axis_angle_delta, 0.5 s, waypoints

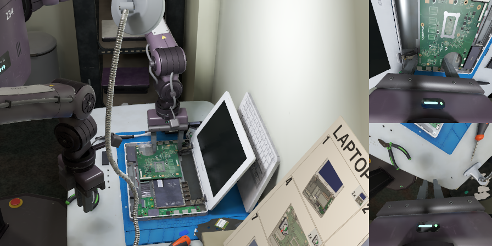R 369 -180 119, 0 0 -100, 82 -58 0, 14. L 475 182 25, 0 1 -100, -94 -34 -1, 64. Base. Camera 718 -893 916, -14 79 -59, 98 21 4

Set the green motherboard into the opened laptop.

right position: 0.0 0.0 0.0
left position: 0.1 0.0 0.6; rotation: -0.37 0.47 -0.80 0.1; gripper: 7.9
base: 0.0 0.0 0.0
